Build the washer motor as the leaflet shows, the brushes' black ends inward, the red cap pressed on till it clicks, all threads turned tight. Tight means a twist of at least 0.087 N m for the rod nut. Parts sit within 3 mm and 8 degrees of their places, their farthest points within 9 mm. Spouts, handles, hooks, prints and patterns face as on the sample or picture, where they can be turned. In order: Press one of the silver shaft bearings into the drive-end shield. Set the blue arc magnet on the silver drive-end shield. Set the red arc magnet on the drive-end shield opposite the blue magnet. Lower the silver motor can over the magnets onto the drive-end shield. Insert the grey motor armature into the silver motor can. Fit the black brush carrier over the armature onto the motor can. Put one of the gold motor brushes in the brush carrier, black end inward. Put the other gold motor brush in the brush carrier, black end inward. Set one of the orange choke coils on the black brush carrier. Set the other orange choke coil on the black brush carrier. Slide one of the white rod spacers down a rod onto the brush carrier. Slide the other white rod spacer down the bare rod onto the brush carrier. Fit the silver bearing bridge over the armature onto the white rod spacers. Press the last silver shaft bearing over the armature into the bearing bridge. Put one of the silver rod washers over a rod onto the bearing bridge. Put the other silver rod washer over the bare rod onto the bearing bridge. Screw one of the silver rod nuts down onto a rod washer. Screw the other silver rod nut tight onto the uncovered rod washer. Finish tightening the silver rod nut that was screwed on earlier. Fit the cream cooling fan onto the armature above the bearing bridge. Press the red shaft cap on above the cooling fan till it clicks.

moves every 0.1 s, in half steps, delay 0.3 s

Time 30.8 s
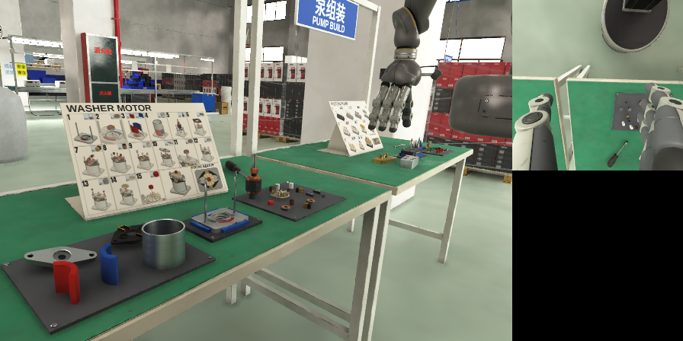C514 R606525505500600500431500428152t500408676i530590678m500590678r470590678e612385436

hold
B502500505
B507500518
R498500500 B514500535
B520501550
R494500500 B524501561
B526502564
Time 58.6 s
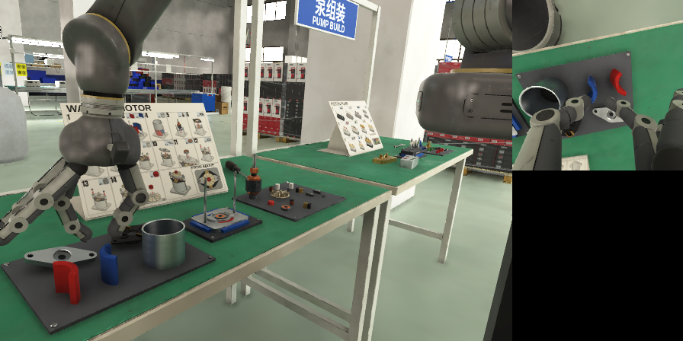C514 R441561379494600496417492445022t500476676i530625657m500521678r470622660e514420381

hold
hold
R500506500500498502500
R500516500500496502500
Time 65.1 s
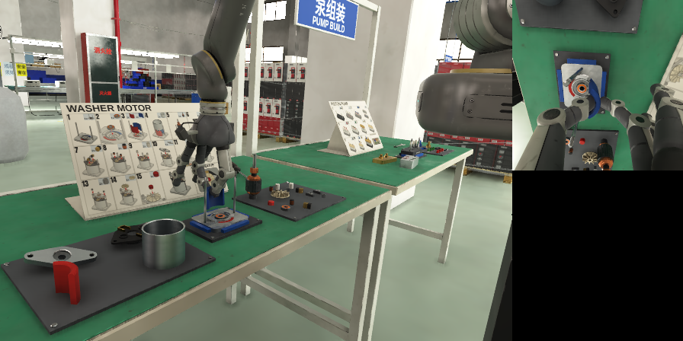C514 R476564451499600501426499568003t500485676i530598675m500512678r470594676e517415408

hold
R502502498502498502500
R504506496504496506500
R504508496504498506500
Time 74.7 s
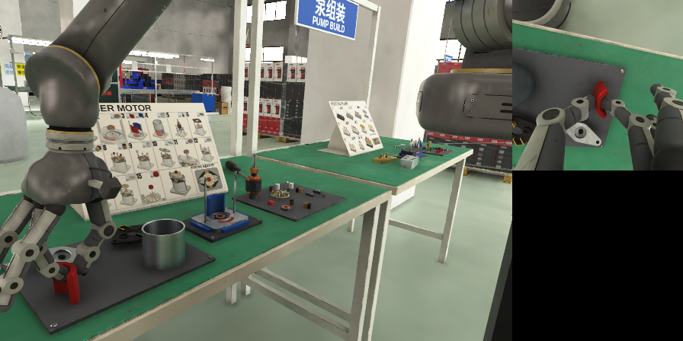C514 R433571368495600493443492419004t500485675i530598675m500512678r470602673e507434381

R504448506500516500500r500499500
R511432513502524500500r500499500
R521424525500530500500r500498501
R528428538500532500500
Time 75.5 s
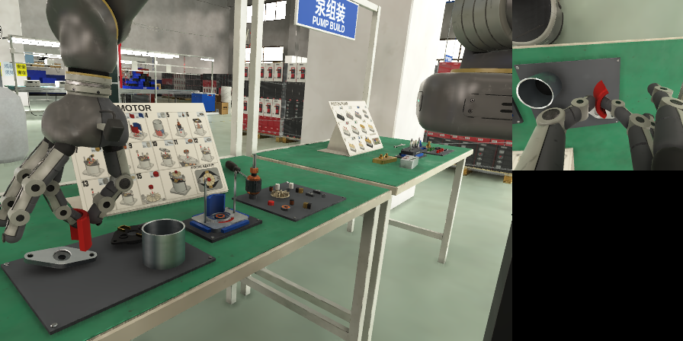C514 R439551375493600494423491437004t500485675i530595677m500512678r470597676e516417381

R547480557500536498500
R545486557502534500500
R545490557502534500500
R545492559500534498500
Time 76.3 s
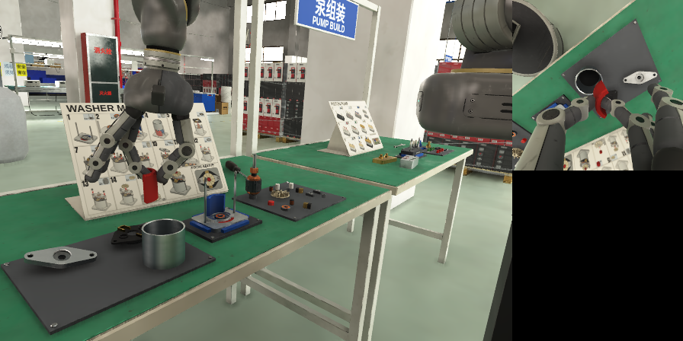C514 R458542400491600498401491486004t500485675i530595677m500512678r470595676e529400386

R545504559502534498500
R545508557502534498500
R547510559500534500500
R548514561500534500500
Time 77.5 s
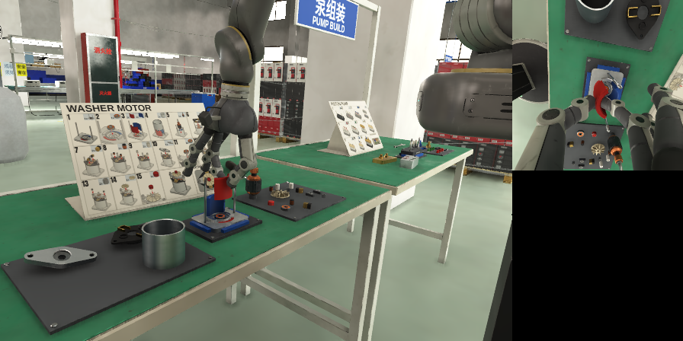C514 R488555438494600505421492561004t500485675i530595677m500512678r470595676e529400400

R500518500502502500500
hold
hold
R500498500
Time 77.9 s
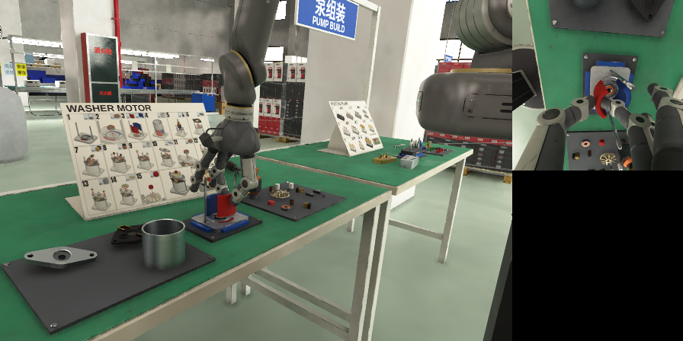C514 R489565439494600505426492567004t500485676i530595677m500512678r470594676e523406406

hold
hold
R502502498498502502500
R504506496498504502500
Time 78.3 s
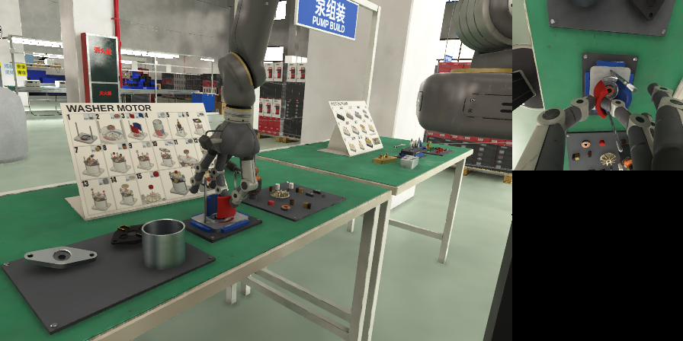C514 R489565440494600506426492567004t500485676i530595677m500512678r470594676e523407405

R502510498
R500510498
R498506502
R496502504500500502500
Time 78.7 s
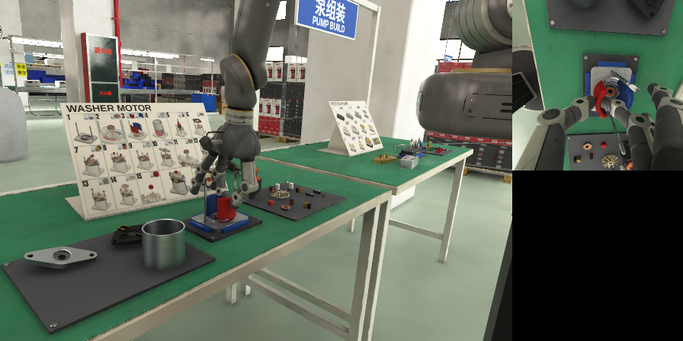C514 R489566439493600505427492568004t500485676i530595677m500512678r470594676e523407406

R496502504
R496502504
R498502502
R500504502
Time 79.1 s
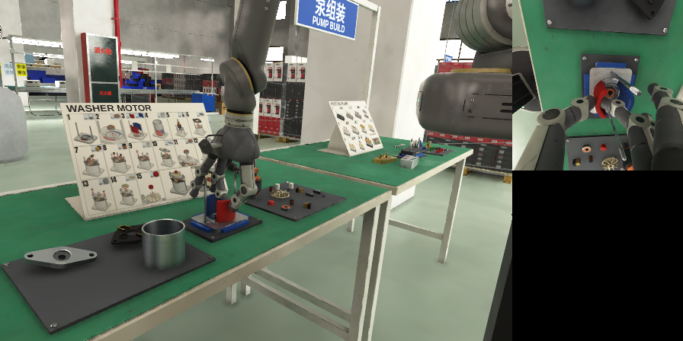C514 R489568439493600505428491568004t500485676i530595677m500512678r470594676e522408408

hold
hold
hold
Rt500511496m500482492
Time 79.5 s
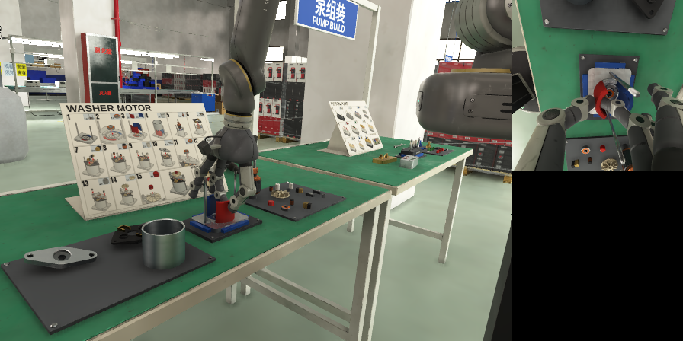C514 R488569440493600505428491568004t500485676i530595677m500512678r470594676e522409409

Rt500504498m500493497
R500500500t500499500m500501500
Rt500498500m500502500
Rt500497500m500503500
Rt500496500m500503500
Ri500502499m500504500r500502499
Rt500498500i500507497m500503500r500507497
Ri500517491r500518490
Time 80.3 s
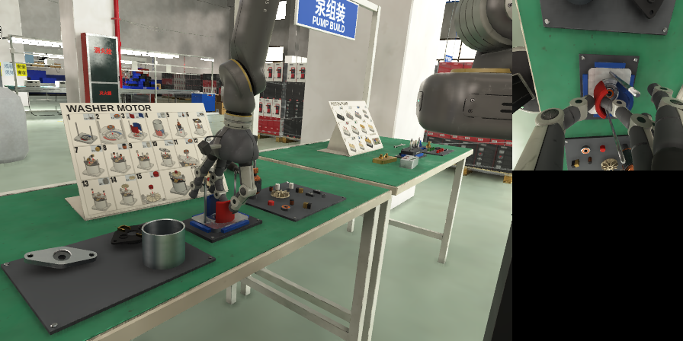C514 R488569440493600505428491568009t500482676i530595677m500514678r470594676e522409409

Ri500517490r500520489
Ri500515490r500519488
Ri500512491r500514490
Ri500512491r500509492
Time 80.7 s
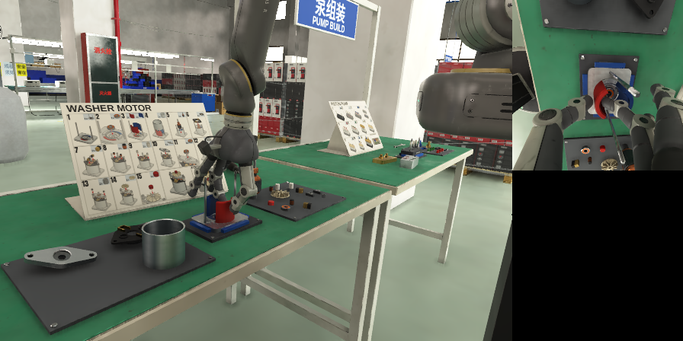C514 R488569440493600505428491568015t500480676i530601674m500518678r470601673e522409409

R500494500i500509493r500506495
R500486500
R500474500i500502498
R500464500t500497500m500503500
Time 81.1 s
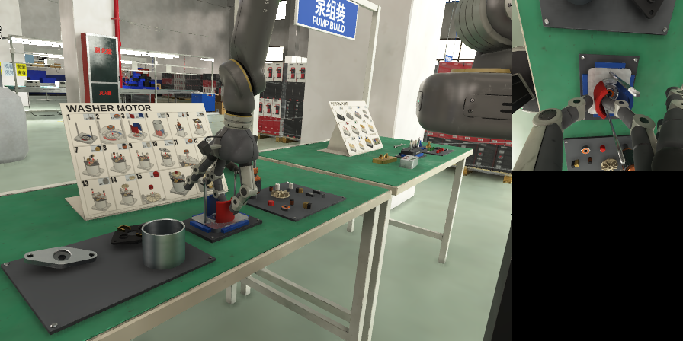C514 R488569440493600505428491568015t500480676i530619662m500518678r470621660e522409409

R500452500t500488500m500512500
R500444500t500480500i500503497m500520500
R496440492500500498500t500474500m500526500e525470454
R491442486t500472500m500528500r500501499e523474451
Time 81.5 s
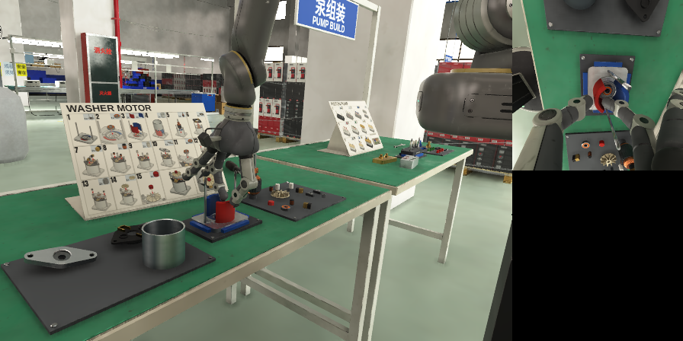C514 R488563440492600505428491568016t500479676i530623659m500518678r470624657e524405406

R482452473500500498500t500478500m500521500
R476464463498500498500
R469478456
R467490452500500496500
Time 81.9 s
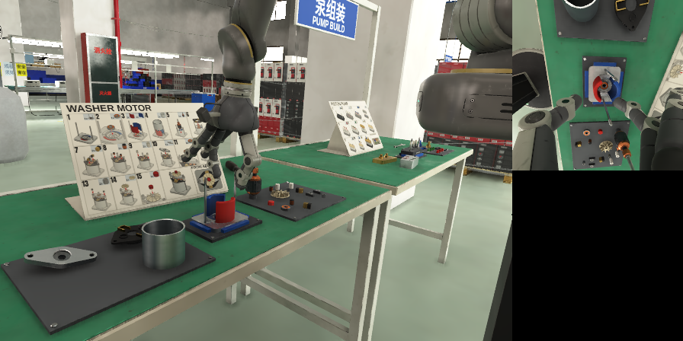C514 R487551438493600505428491568064t500456676i530622660m500544678r470624657e530398398

R465496448
R465500446498500498500
R467500448
R467500450498500498500
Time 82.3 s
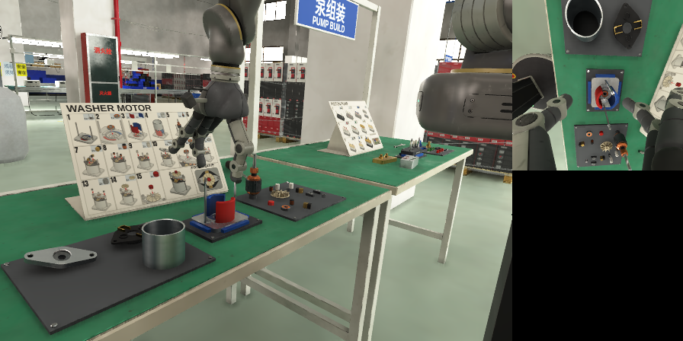C514 R481545429494600504428493569090t500443676i530622660m500556678r470625656e532397389

R465500448
R465500448
R467500448498500500500
R467504450498500498500
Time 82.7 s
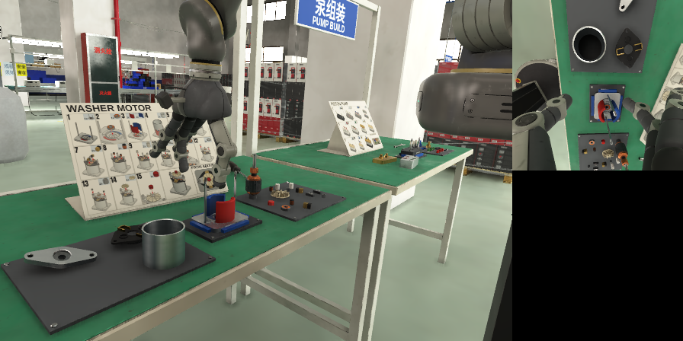C514 R474545417496600503428495569090t500442676i530622660m500556678r470625656e530400381

R469516452
R471528456
R480538469498500500500
R487544481
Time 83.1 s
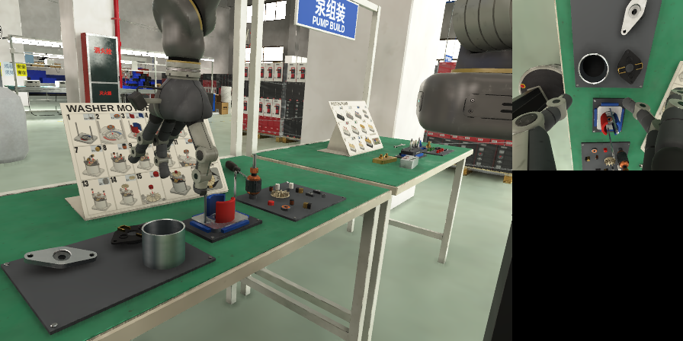C514 R466545406497600503428496569090t500442676i530622660m500556678r470625656e528403375

R491540490498500500500
R496532494e484524495
R500522498
R500512500
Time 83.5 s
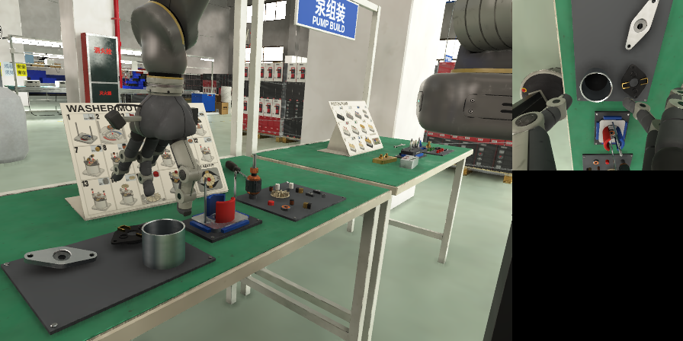C514 R461553398498600502428497569090t500442676i530622660m500556678r470625656e523410371

R500506502
hold
hold
hold
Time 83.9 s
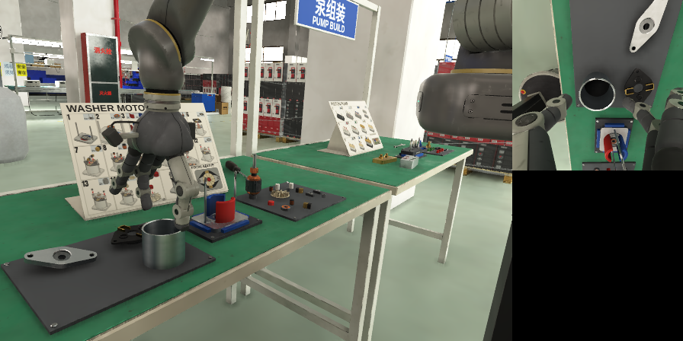C514 R461558397498600501428498569090t500442676i530622660m500556678r470625656e520414371

R502506500
R502512500
R500518500
R500520500
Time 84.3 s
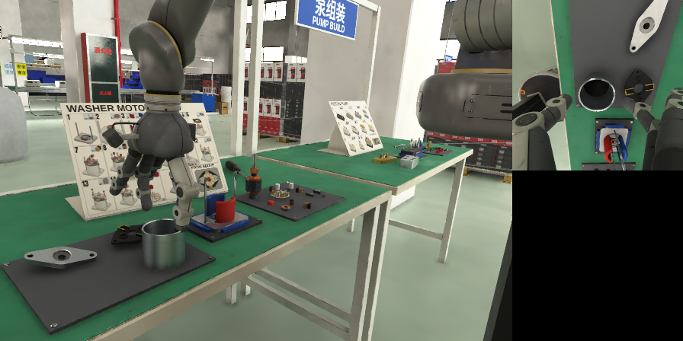C514 R461559398498600501428498569090t500442676i530622660m500556678r470625656e520414371

R500522500
R500522500
R500518500
R500514502
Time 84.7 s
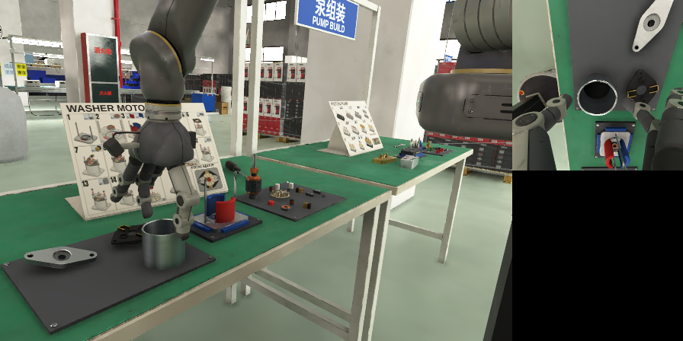C514 R461563398498600501428498569090t500442676i530622660m500556678r470625656e519416371

R502510502
R502508500
hold
R500500500
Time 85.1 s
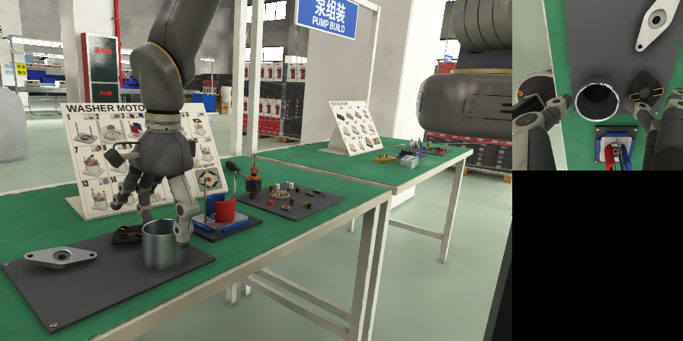C514 R461567398498600501428498569090t500442676i530622660m500556678r470625656e517419372

Rt500503500i500503497m500496500
Rt500504500m500495500
R500500500
Rt500504500m500495500
Rt500504500m500495500
Rt500504500m500495500
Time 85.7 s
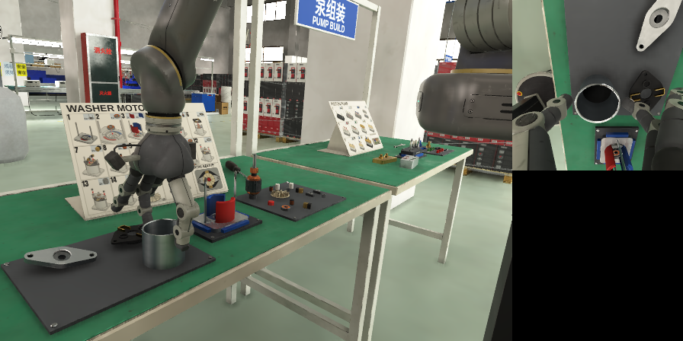C514 R461567398498600501428498569086t500444676i530622660m500553678r470625656e516419372

Rt500504500m500495500
Rt500504500m500495500
Rt500505500m500500499
Rt500503499i500503497m500494499r500499501
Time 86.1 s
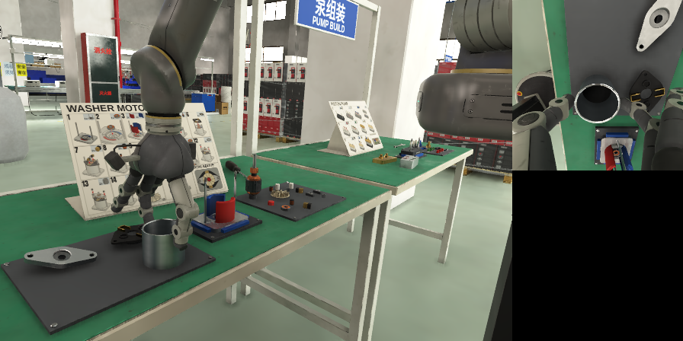C514 R461568398498600501428498569077t500448676i530621660m500548678r470625656e516419372

Rt500511498i500500499m500482497r500494506
Rt500518497i500496503m500470494r500493506
Rt500519497i500494505m500468493r500493506
Rt500521496i500494504m500467492r500492506
Ri500496503r500492506
Ri500496503r500492506
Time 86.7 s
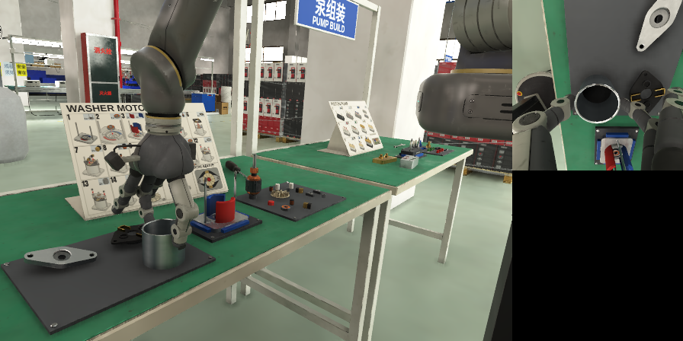C514 R461568398498600501428498569071t500451676i530617663m500546678r470621660e516419372

Ri500494504r500492505
Ri500497502r500492505
Rr500493505
Ri500499500r500492504
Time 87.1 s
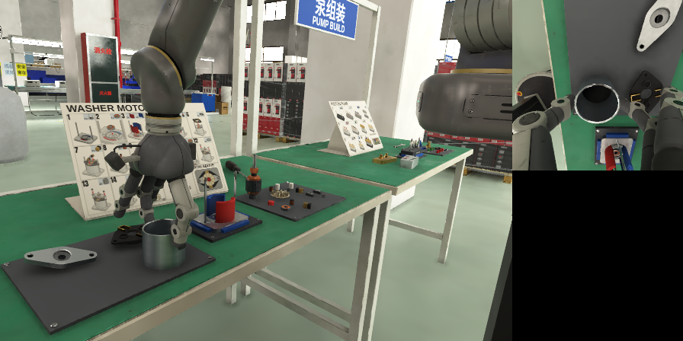C514 R461568398498600501428498569070t500451676i530611668m500545678r470612667e516419372

Rr500495503
Ri500498501r500500499
Ri500495503r500498500
hold
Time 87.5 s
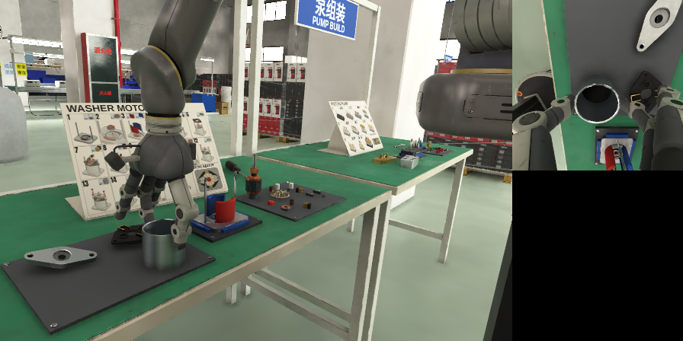C514 R461568398498600501428498569070t500451676i530607671m500545678r470604673e516419372

Rr500495502
Rr500495502
hold
R500494502
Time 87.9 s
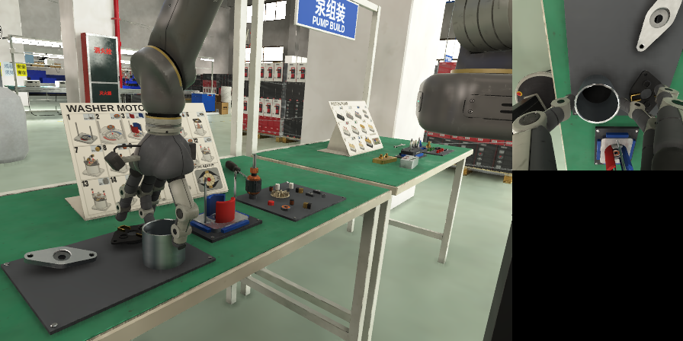C514 R461568398498600501428498569070t500451676i530603673m500545678r470599674e516419372

R500486502
R500470500
R502454500
R502430504
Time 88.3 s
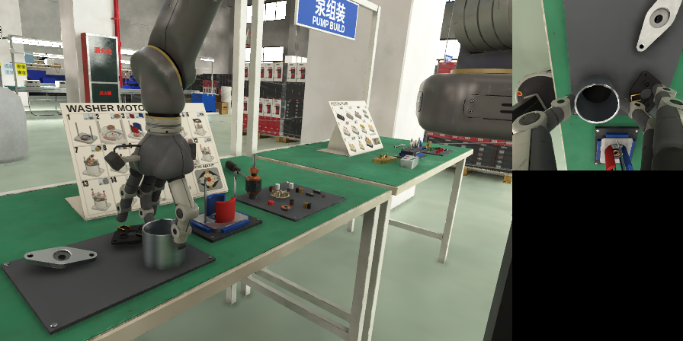C514 R461567398498600501428498569070t500451676i530601674m500545678r470595676e516419372

R502410508500498498500
R507400514
R511398521
R516400533
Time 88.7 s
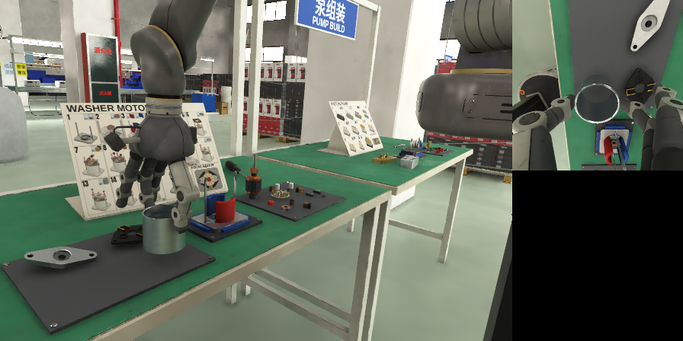C514 R461558398498600501428497569070t500451676i530601674m500545678r470595676e521413372

R521406547
R530422564e541458524
R537442580
R541466590
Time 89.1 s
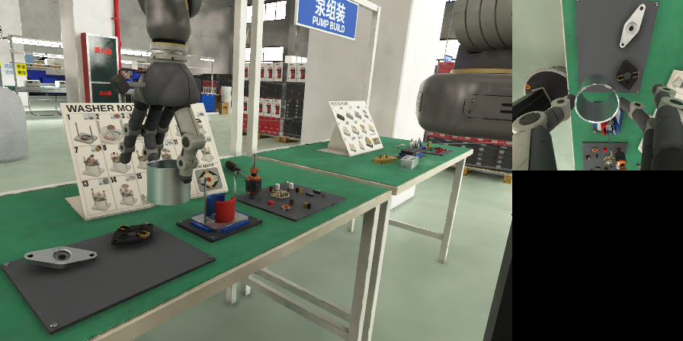C514 R463536403498600501427498568070t500451676i530601674m500545678r470595676e532400374

R544484596
R546500598
R544508598502498500500
R539528586
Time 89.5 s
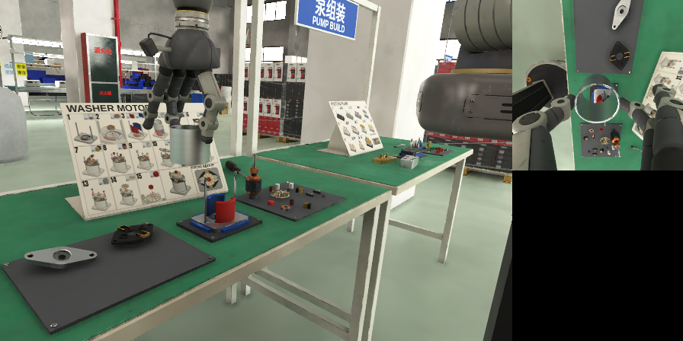C514 R471523419498600501427498568070t500451676i530601674m500545678r470595676e539392381

R530554564
R518574539
R509582518
R504574502e457540514
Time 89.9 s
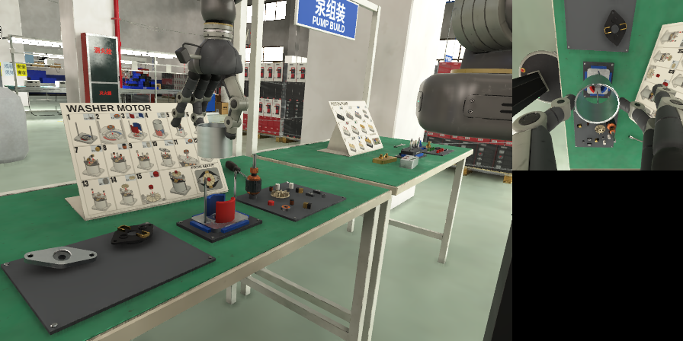C514 R481526440498600501427498568070t500451676i530601674m500545678r470595676e539391392

R502560498e465534510
R500542498e476524509
R500524498e488514507
R500510500e496506504
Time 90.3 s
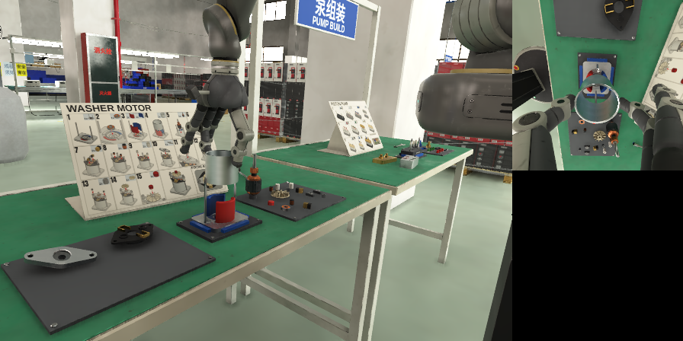C514 R483544445499600501426498568070t500451676i530601674m500545678r470595676e529400398

Re498502502
hold
hold
hold
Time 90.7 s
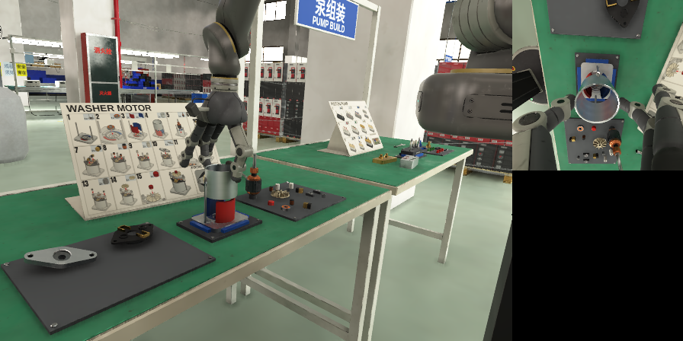C514 R483551445499600502427498568070t500451676i530601674m500545678r470595676e525403399

R500500500
R500504500498500500500
R500508498
R500508500
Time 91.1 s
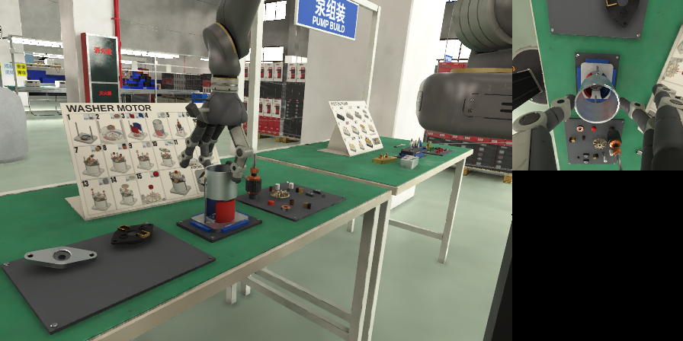C514 R483551445498600502427498568070t500451676i530601674m500545678r470595676e525403399

R500508500
R500508500
R500508500
R500508500
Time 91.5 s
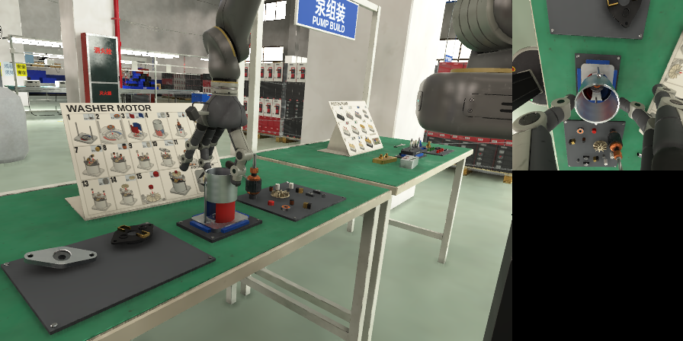C514 R483553445499600501426498568070t500451676i530601674m500545678r470595676e524404400

R500508500
R500508500
R502508500
R502508500
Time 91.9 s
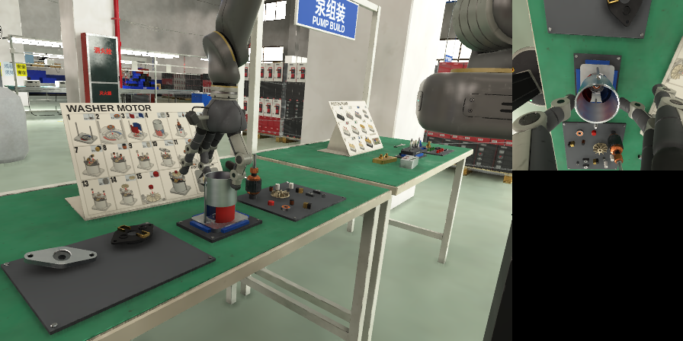C514 R483555445499600501427498568070t500451676i530601674m500545678r470595676e523406401

R500508500
R500508500
R500508500
R502508500
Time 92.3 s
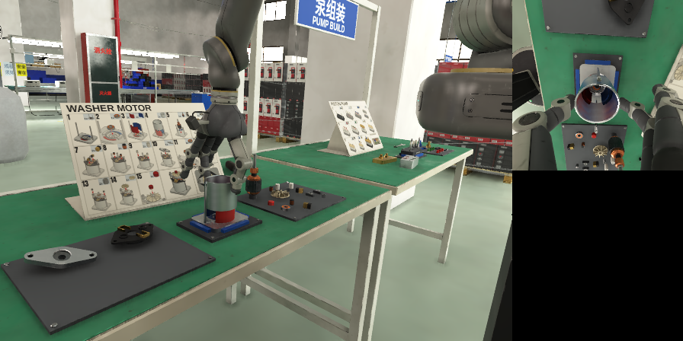C514 R483557445499600501426498568070t500451676i530601674m500545678r470595676e522407402

R502508500
R500508500
R500508500
R500508500
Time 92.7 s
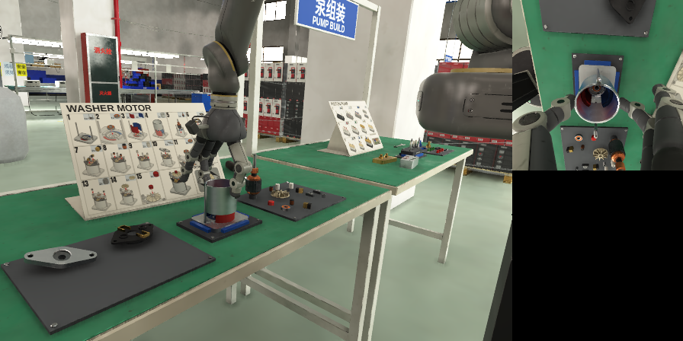C514 R483560445499600501427498568070t500451676i530601674m500545678r470595676e521409403

R500508500
R500508500
R502508500
R502508500
